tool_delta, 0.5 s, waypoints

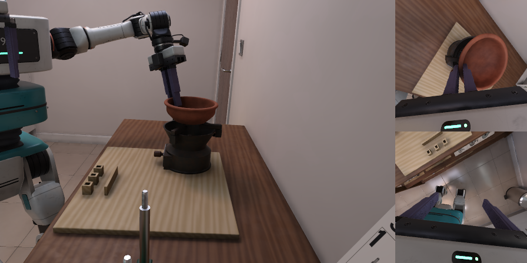R -487 138 707, 0 100 0, -56 0 -83, 128. L -56 234 948, 26 94 -24, 68 -35 -65, 12. Base. Camera 436, 2 32 95, 100 -7 0

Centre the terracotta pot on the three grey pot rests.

R500500500 L500497508499500500488 B500500500
